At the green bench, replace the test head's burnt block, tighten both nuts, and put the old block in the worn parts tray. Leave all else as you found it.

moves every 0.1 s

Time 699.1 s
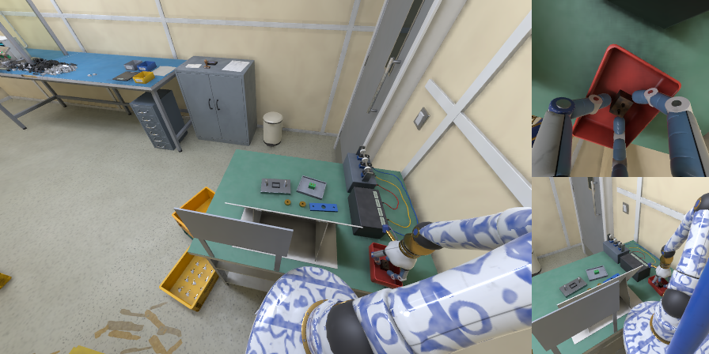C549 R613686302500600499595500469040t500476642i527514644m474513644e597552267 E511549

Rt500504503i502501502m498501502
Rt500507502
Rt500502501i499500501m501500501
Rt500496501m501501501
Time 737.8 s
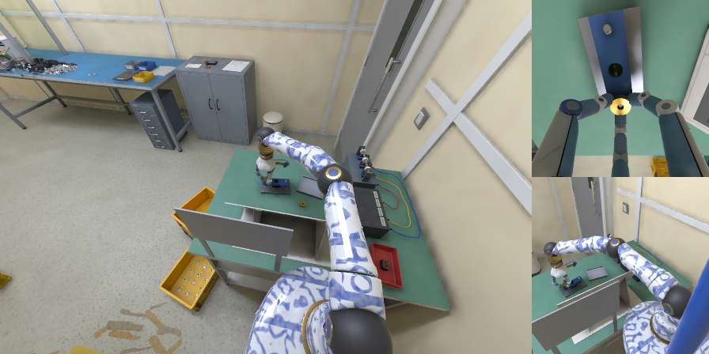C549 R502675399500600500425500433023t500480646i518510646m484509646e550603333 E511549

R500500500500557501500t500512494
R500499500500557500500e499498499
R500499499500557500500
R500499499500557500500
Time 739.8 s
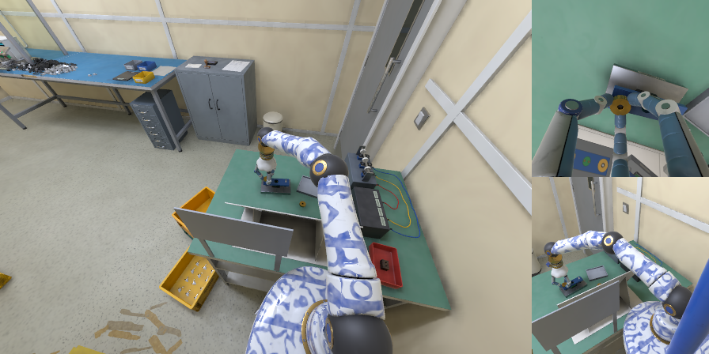C549 R501675398501600499593499463023t500480646i518510646m484509647e542591331 E511549

R500499501500533500500
hold
hold
R500499501500500500500
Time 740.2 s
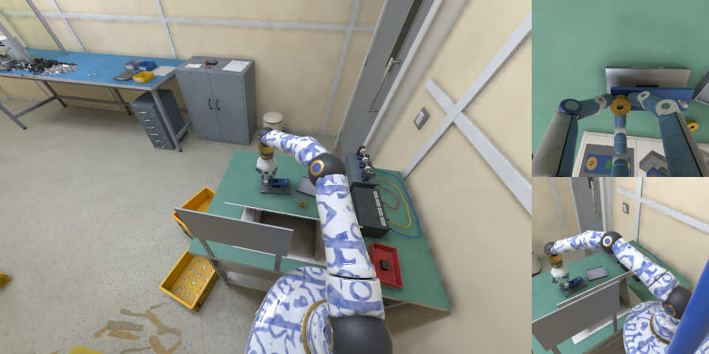C549 R501675398501600499584499446023t500480646i518510647m484509647e541590331 E511549

hold
Rt500509496i488492494m511492494
R500499501501496500500t500503499i496497498m504497498e504502501
R500499501501492500500t500499500i501500500m499500500
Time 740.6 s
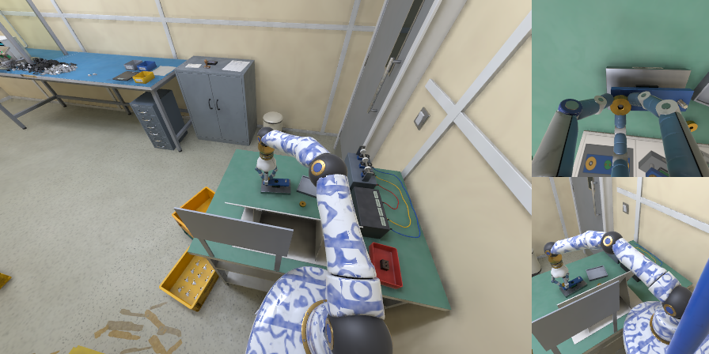C549 R501674398501600500585499448025t500480646i518511647m483510647e542590331 E511549

R500499500500482500500i501500500m499501500
R500499500500470500500t500498500i502500500m499501500
R500500500500457500500t500497500i502500500
R500500500500448500500t500495500i504502499m496503499
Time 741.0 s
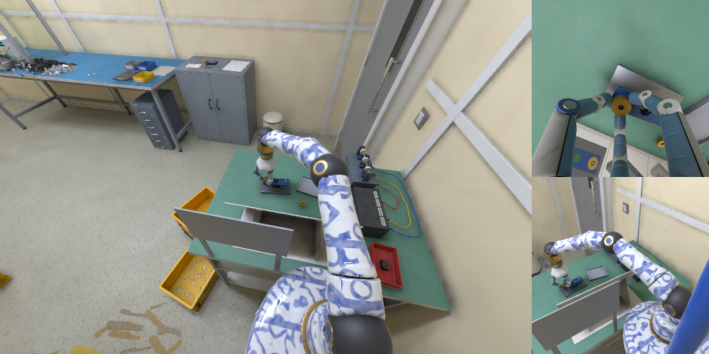C549 R501674398501600500600499496030t500477646i520511647m481511647e543591331 E511549

R501500500500444500500i503502500m495504499e508507503
R501500500500444500500m496503500
R501500500500444500500i501501500m498501500
R500500500500443500500t500499501
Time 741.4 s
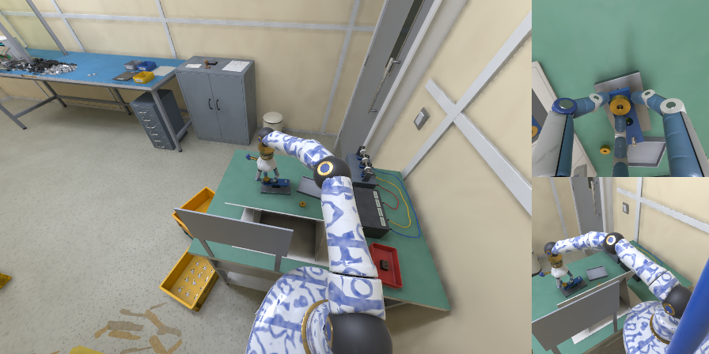C549 R502675398501600501570499572037t500474646i523513647m477514646e546594332 E511549

R500500500499443500500e505509501
R500500500500443500500
R500500500500443500500
R500500500500443500500e503507502
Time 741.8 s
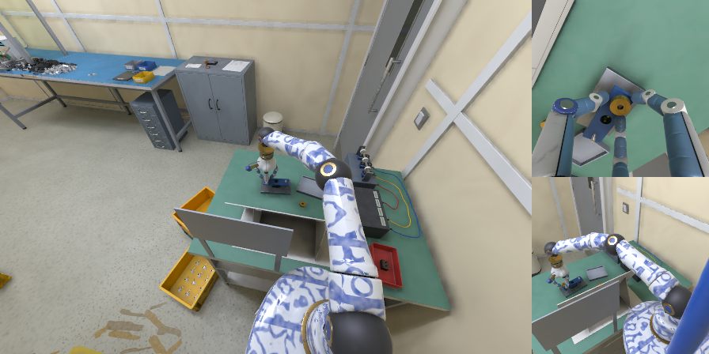C549 R503674398500600501492499600038t500473647i523513646m477513646e547596332 E511549

R500500500500444500500
R500500500500444500500
R500500499500443500500e503507502
R500500500500443500500
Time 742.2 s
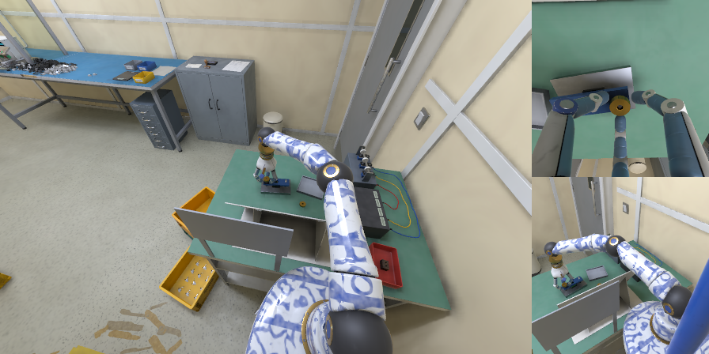C549 R503675399499600500420499560038t500473647i523513647m477513646e549599333 E511549

R500500500500444500500
R500499500500444500500e501505501
R500500500500443500500
R501500500500443500500e503505500
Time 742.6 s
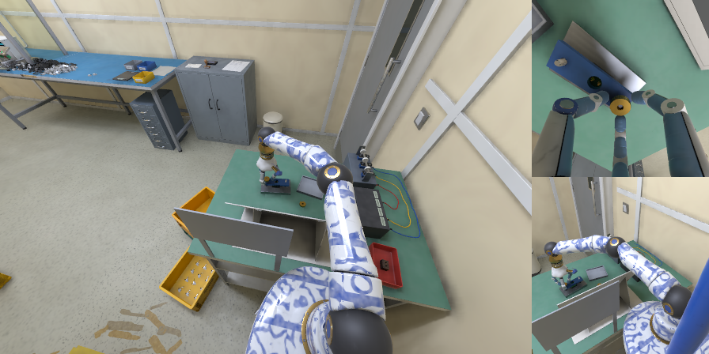C549 R502675399499600500402499480038t500473647i523513646m477513646e550601333 E511549

R500500500501443500500
R500500500501443500500e502504501
R500500499500443499500
R500500499500444499500e501506501
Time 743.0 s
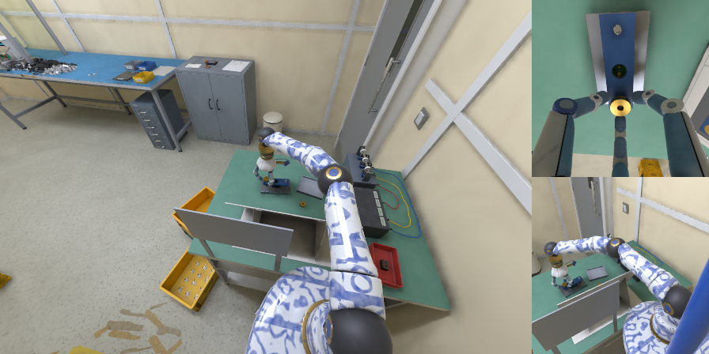C549 R502675399500600499451499413038t500473647i523513646m477513646e550603333 E511549

R499499499500444500500
R500499500500445500500
R500500500500455500500
R500500499500468500500e503505500
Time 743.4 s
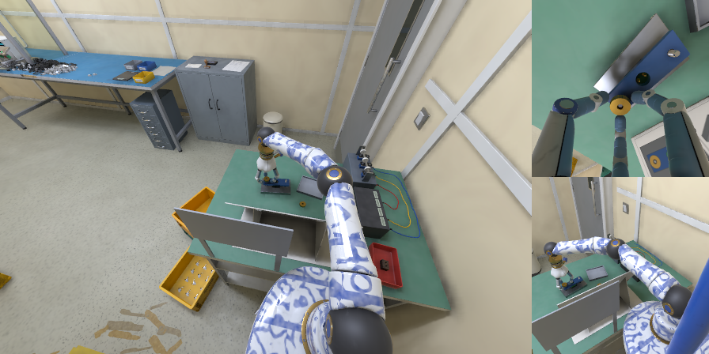C549 R501675398500600499521499402038t500473647i523513647m477513646e551604334 E511549

R500500500500480500500
R501500501500489501500
hold
R500500500500499500500
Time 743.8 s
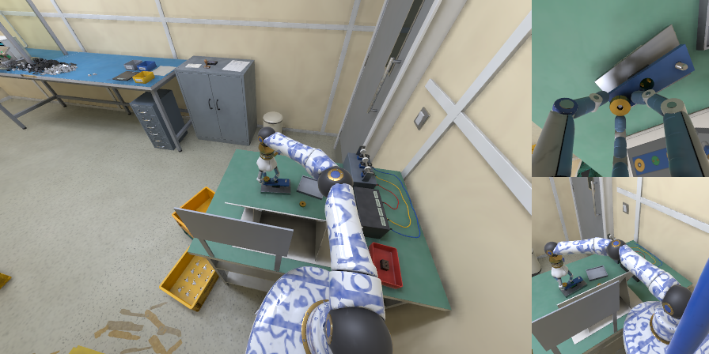C549 R501675398500600499535499406038t500473647i523513646m477513646e551605334 E511549

hold
hold
hold
R500499500500501500500t500504500i498499500m502499500
R500498500500502500500t500506500i496498500m504498500
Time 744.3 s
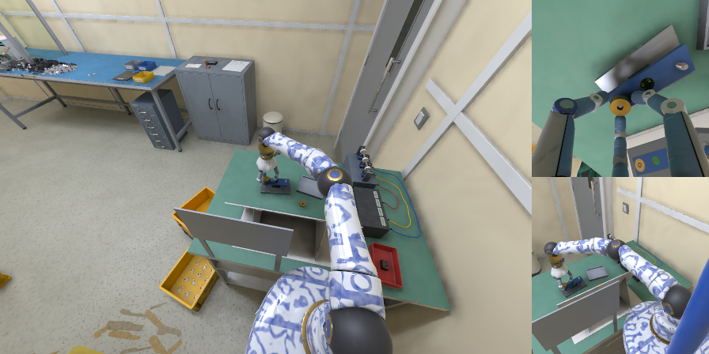C549 R501675398500600499535499406037t500474647i523513646m477513646e551605334 E511549

R500498500500504500500t500506500
R500499500500507500500t500506500i496498500m504498500
R499499500500513500500t500506500i496498500m504498500
R500499499500520500500t500500499i496497500m504498500
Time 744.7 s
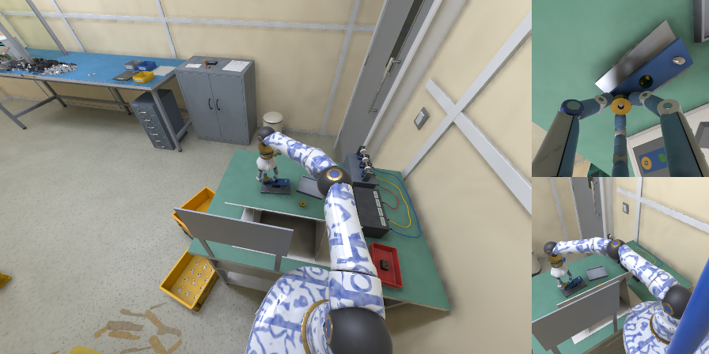C549 R501674399500600499523499403027t500480648i519511647m481511646e551605334 E511549

R500500499500529500500i500500499m504498500
R500500499500538500500t500507498i495498498m503498499
R500500500500547500500t500513496i489495495m508494495e500499500
R500500500500554500500t500517494i483492492m514490492
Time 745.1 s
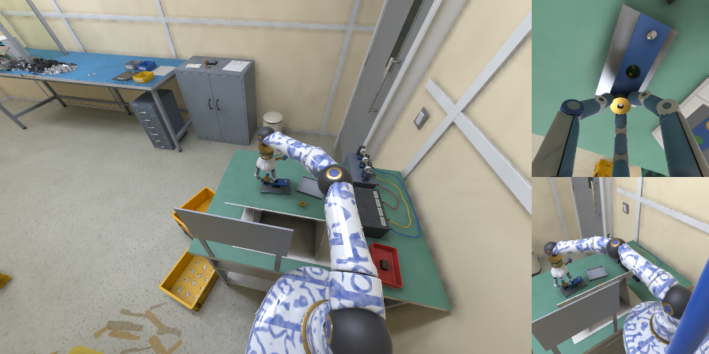C549 R501674399499600499469499405025t500481647i519510647m483511647e551604334 E511549

R500500499500556500500t500516493i482491491m515489491
R500499499500557500500e500496499
R499499499500557500500
R499499499499556500500
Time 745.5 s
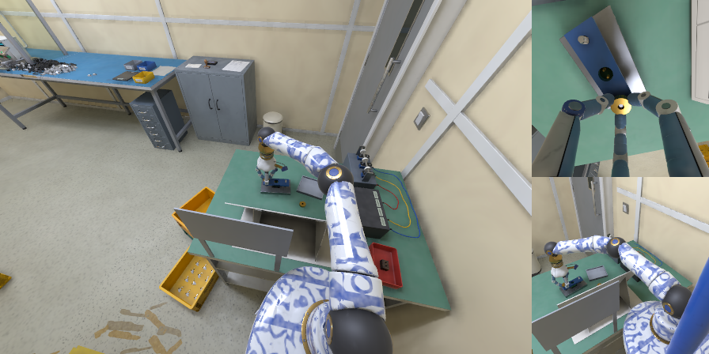C549 R502674399499600500408500460023t500482647i518510646m483510646e550602333 E511549

R499500499499556500500e496498500
R499500499500557500500
R499499499500557500500
R498499500500557500500
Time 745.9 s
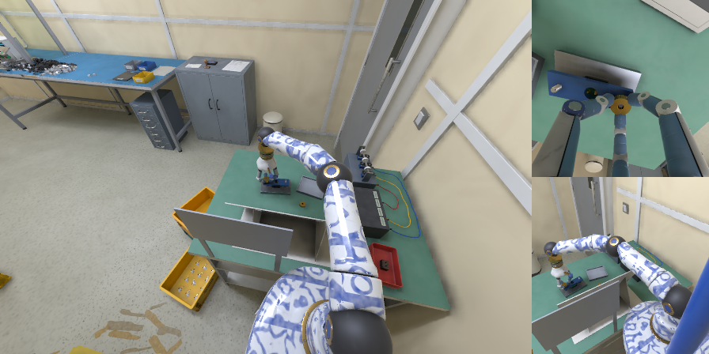C549 R503675399500600500409500542023t500482647i517510646m483510646e549600333 E511549

R498500500500557501500e499497499
R499499500501557501500
R499499500500556500500
R498500500500556500500e496496499
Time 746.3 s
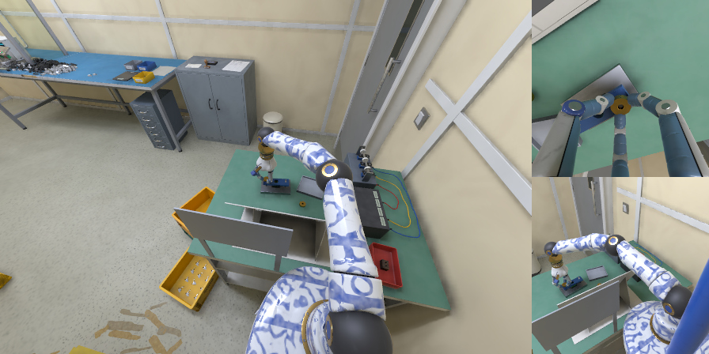C549 R503674398500600500471500596023t500482647i517510646m482509646e547597333 E511549

R498499500500557500500i485491492m516491491
R499499500500557500500
R499499500501557500500e498494499
R499499500501557500500
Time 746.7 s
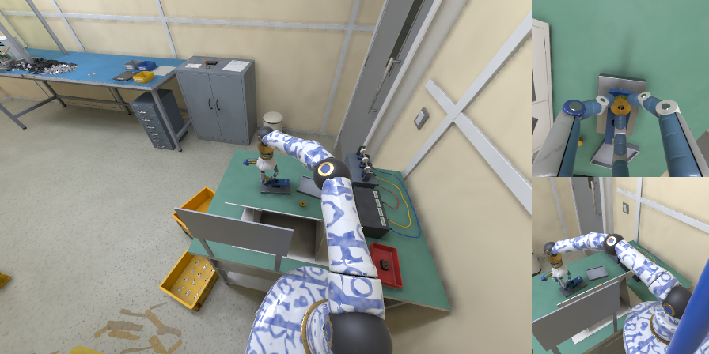C549 R502674397501600500553499585023t500482647i517510646m482510646e546595332 E511549

R500499501500557500500
R500500501500556500500
R500500500501556500500e497493498
R500500500501557500500
